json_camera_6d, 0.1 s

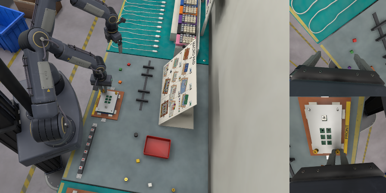R -237 -38 1273, -3 53 85, -100 -7 1, 14. L -186 -311 1353, -2 53 85, 66 64 -39, 110. Base. Camera 1912, 2 -53 -85
{"right": {"position": [-0.237, -0.038, 1.273], "rotation": [-0.069, 0.845, -0.531, -0.997, -0.073, 0.013], "gripper": 0.014}, "left": {"position": [-0.186, -0.311, 1.353], "rotation": [0.753, -0.551, 0.361, 0.658, 0.643, -0.392], "gripper": 0.110}, "base": [0.000, 0.000, 0.000]}

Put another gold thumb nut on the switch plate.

{"right": {"position": [-0.238, -0.037, 1.273], "rotation": [-0.073, 0.844, -0.531, -0.997, -0.076, 0.015], "gripper": 0.029}, "left": {"position": [-0.186, -0.311, 1.353], "rotation": [0.753, -0.551, 0.360, 0.658, 0.643, -0.391], "gripper": 0.110}, "base": [0.000, 0.000, 0.001]}
